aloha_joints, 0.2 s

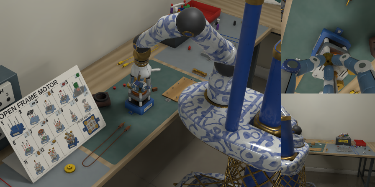R joints -84 39 -68 129 47 40 -14, 392 139 143, 11 -10 -99, 99 -3 11, 12, tips 0 -14 146, 12 8 147, -10 7 146. Torso joints 582. Base. Camera -522 1297 1257, 49 -62 -61, -79 -62 0
[-1.468, 0.688, -1.180, 2.252, 0.829, 0.700, -0.238, 0.08, 0.000, -0.014, 0.146, 0.012, 0.008, 0.147, -0.010, 0.007, 0.146, 0.582, 0.000, 0.000, 0.000]

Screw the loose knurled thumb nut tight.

[-1.509, 0.786, -1.260, 2.254, 0.962, 0.777, 0.170, 0.12, 0.000, -0.015, 0.146, 0.012, 0.008, 0.147, -0.017, 0.008, 0.149, 0.581, 0.000, 0.000, 0.000]
